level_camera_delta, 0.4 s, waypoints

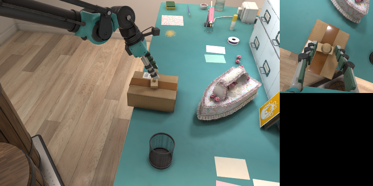R 56 554 718, 47 88 1, 3 0 -100, 52. Camera 708, 0 69 73, 100 0 0

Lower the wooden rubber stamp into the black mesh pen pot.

R504499500500499520500
